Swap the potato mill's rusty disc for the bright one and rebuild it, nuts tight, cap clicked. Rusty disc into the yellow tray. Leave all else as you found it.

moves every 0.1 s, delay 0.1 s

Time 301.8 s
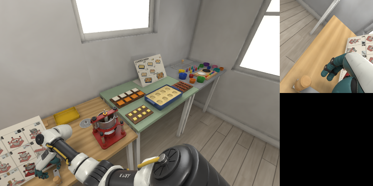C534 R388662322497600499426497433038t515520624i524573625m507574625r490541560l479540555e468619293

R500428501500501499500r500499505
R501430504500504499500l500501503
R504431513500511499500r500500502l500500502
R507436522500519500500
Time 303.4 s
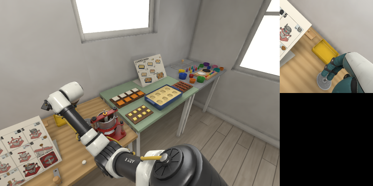C534 R407619373498600500431499572039t515519624i524574625m507574625r490540566l479539560e473614310

R528500529500538499500
R530499528500537499500
R533500526500537499500
R535500523500538499500
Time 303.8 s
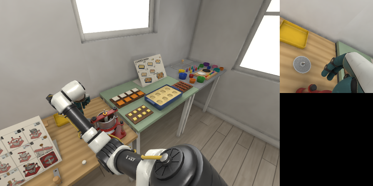C534 R419619385499600500475499597039t515519624i524574625m507574625r490540566l479539560e474612313

R536499521500538499500
R538499519500538499500
R540499518500537499500
R541499517500537500500
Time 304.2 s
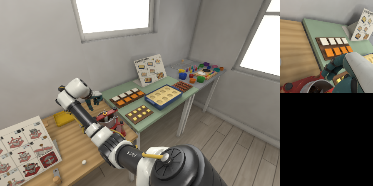C534 R434620394499600500527500596039t515519624i524574625m507574625r490540566l479539560e476609318

R541499517500537500500
R541500516500538499500
R540501516500537499500
R537504515499534499500
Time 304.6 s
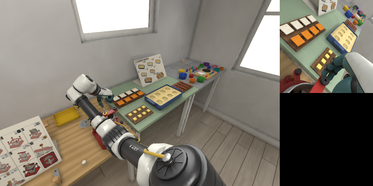C534 R450620401500600501571500570039t515519624i524574625m507574625r490540566l479539560e478604324

R527511510499524500500
R515517504500513500500
R505514500
hold
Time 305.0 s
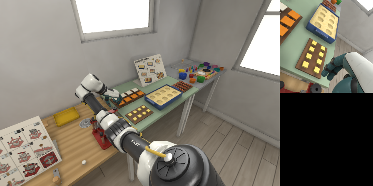C534 R457626404500600500586500552039t515519624i524574625m507574625r490540566l479539560e479602327

R500498498
hold
hold
R500500498500505500500
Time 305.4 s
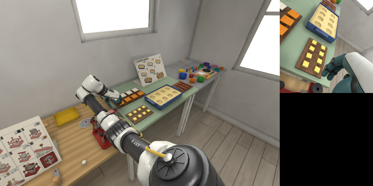C534 R457626404500600500585500552039t515519624i524574625m507574625r490540566l479539560e480602327

R500502498500511500500
R500503498500515500500
R501504498500515500500
R501509498500512500500
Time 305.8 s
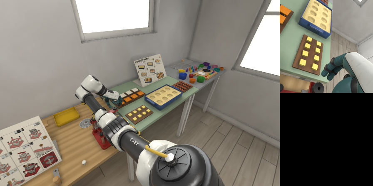C534 R457628404500600500593500536039t515519624i524574625m507574625r490540566l479539560e476597328

R501513498500508500500t500505500i500495500m500495500
R501510498500504500500
R500503499501502500500i500495500m500495500
Rt500504500i500495500m500495500
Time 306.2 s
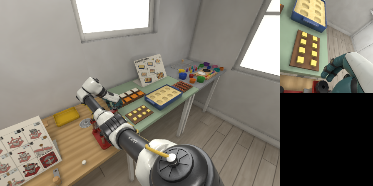C534 R457633404500600500596500529030t515524624i524569625m507569625r490540566l479539560e475596328

Ri500495500m500495500
Rt500504500i500495500m500495500
Rt500504500i500495500m500495500
Rt500499500i500495500m500499500
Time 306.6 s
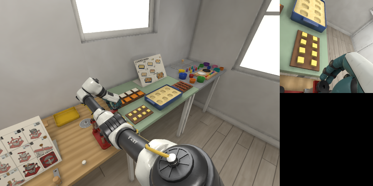C534 R457633404500600500596500529022t515526625i524563626m507564626r490540566l479539560e475596328

R501498498t500503499i500498499m500498499
Rt501510498i499497499m499496498r500500498l500501498
Rt501514496i499496498m499494497r500500497l501500497
Rt501511497m500496498r500500497l501501497
Rt501511497i499495498m500494498r500500497l501501497
R501497498r500500497
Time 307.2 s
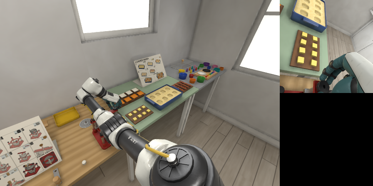C534 R457633404500600500596500529020t515528624i524562625m506563625r490540563l479540556e475596328

R502496497i499494499r500500497l500500498
Rr500500497l500500498
Rt501512498l500500498
Rt501512497i499494498r500501497l500501498
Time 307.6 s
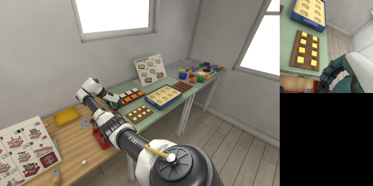C534 R458633404500600500596500529020t515528624i524562626m506563625r490540559l479540554e475596328

Rl500501498
Rt501513497
R500497498500492500500m500493498r499501499l500501499
R500497498500477500500
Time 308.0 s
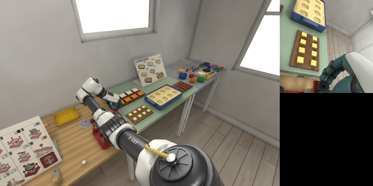C534 R458633404500600500596500529020t515528624i524562625m506563625r490541557l478541551e476597327

R501497498500463500500t501514496i499493498m500493497r499502499
R501497498500454500500
R501497499500447500500t499514496
R501497499500443500500
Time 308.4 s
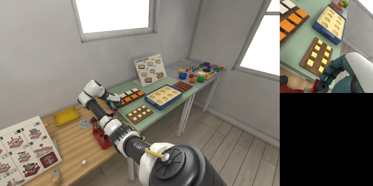C534 R457633404500600500568500573019t517528624i524562626m507562625r490543556l478542551e489612324

R501497499500440500500
R500497499500439501500
R500497499500439501500
R500497498500440501500
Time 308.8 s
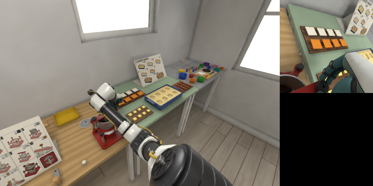C534 R457633404501600500493500600019t517528624i524562626m507562625r490543556l478542551e515616328

R500497498500441501500
R500497498499444501500
R500497499499448501500t498513497
R499497499499464501500t499506499i499497499m500497499
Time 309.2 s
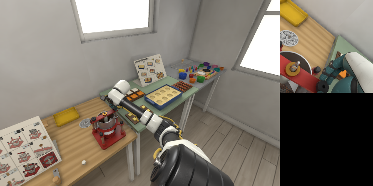C534 R457633403501600500424501565019t516528624i524563626m507563625r490543556l478542551e532604336

Rt500499500i500501500m500501500
R500497499500510501500t501498500i500503500m500503500
R501497499500531501500t500496500i500505500m500504500
R501498498500546501500t500494500i500508500m500507500r500499502l500499501
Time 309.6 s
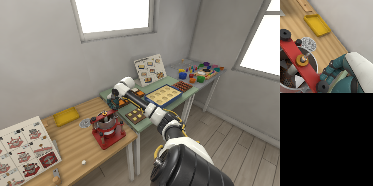C534 R457632403500600500417500555024t516526625i524565626m507565626r490543556l478542551e533604335

R500499499500555500500t499497500i500506500r500498506l501498505
R499499499500559500500i500503500m500503500r500499504l500499503
R499499499500562500500l501499505
R500499499500562499500r501498504l501499504
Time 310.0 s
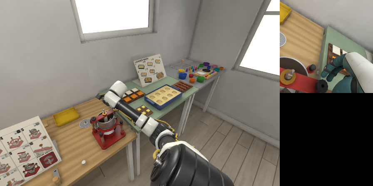C534 R457632404499600500476500597034t516522625i524571626m507571626r490541560l478540555e514616328

R500499499500562499500i500499500
R499499498500561499500l500500502
R500499498500560499500t500503500i500498500m500498500r500501503l500500502
R500498497499557499500t500506500i500494500m500494500l500500501
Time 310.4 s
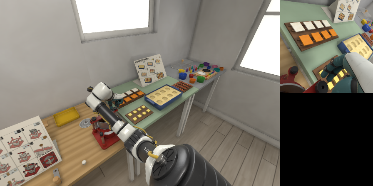C534 R457632404499600500547500588033t515522625i524571626m507571626r491539564l479539558e495614324

R500498497499550499500t499506500
R500498497500541499500t499506500i500494500m500494500
R501498498500525499500t500501500i500494500m500494500
Rt501502499i500498499m500498499
